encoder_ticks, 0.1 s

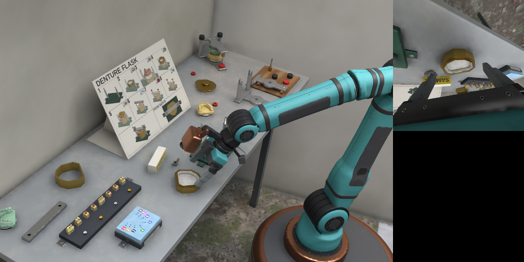R joints -62 -16 125 -8 36 12, 333 466 58, 34 47 -81, -81 58 -1, 110. Camera -508 1388 1142, 55 -59 -59, -69 -72 8
1348,1862,3470,1963,2461,2181,110

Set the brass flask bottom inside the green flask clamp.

1349,1866,3474,1962,2453,2181,110
